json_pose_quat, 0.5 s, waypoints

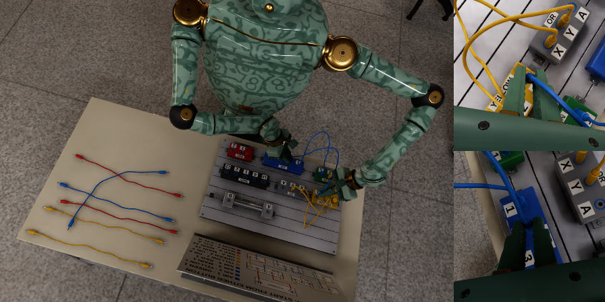R 271 211 906, 11 60 -79, 98 -19 0, 10. L 372 354 912, 19 -50 -84, -94 -35 0, 10. Base. Camera 859 3 2083, -43 -2 -90, -24 97 9
{"right": {"position": [0.271, 0.211, 0.906], "rotation": [0.208, -0.730, -0.602, -0.248], "gripper": 0.010}, "left": {"position": [0.372, 0.354, 0.912], "rotation": [0.159, 0.790, -0.545, 0.231], "gripper": 0.010}, "base": [0.000, 0.000, 0.000]}

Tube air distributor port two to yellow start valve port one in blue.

{"right": {"position": [0.271, 0.211, 0.897], "gripper": 0.000}, "left": {"position": [0.372, 0.355, 0.899], "gripper": 0.000}}
